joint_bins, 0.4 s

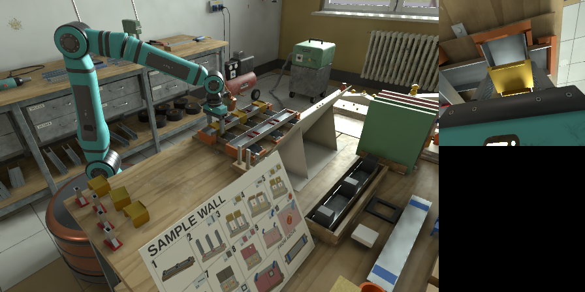R joints -27 0 115 0 64 -43, 565 257 56, 0 0 -100, -94 34 0, 66. Base. Camera 1058 -745 664, -36 76 -53, 91 41 -4

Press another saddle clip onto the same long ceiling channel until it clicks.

128 128 129 128 128 128 181 128 128 128
